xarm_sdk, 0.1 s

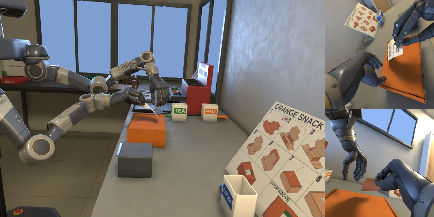R 612 88 958, 88 22 -43, 47 -19 86, 0, tips 15 39 124, 21 49 125, 4 54 124, -13 53 121, -28 50 109. L 675 180 934, 1 -2 -100, -58 81 -2, 32, tips 15 -23 125, 21 -70 125, 4 -70 125, -12 -71 122, -28 -73 109. Base. Camera 698 -956 1204, 1 97 -25, 100 1 6
right.set_servo_cartesian([612.0, 88.3, 958.2, 116.3, -15.8, 96.3])
right.set_gripper_position(0)
right.move_thumb(14.7, 39.1, 124.1)
right.move_index(20.8, 49.0, 125.2)
right.move_middle(3.7, 53.7, 124.4)
right.move_ring(-12.5, 52.7, 121.4)
right.move_little(-27.7, 49.9, 109.2)
left.set_servo_cartesian([674.5, 180.3, 934.1, -178.7, 0.0, -144.5])
left.set_gripper_position(279)
left.move_thumb(15.0, -23.4, 124.7)
left.move_index(20.9, -69.8, 125.1)
left.move_middle(3.8, -70.1, 125.2)
left.move_ring(-12.3, -70.7, 122.0)
left.move_little(-27.7, -72.7, 109.4)
base.move(0.0, 0.0, 0.0)

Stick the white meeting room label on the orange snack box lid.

right.set_servo_cartesian([612.8, 87.8, 951.6, 116.2, -20.0, 93.8])
right.move_thumb(15.8, 46.0, 122.2)
right.move_index(20.8, 45.0, 123.8)
right.move_middle(3.8, 52.3, 123.8)
right.move_ring(-12.5, 52.6, 121.4)
right.move_little(-27.6, 49.2, 109.2)
left.set_servo_cartesian([674.4, 180.1, 934.3, -178.7, 0.0, -144.5])
left.move_thumb(15.1, -23.4, 124.7)
left.move_index(20.8, -69.7, 125.1)
left.move_ring(-12.3, -70.1, 122.0)
left.move_little(-27.5, -72.9, 109.4)
base.move(0.0, 0.1, 0.0)
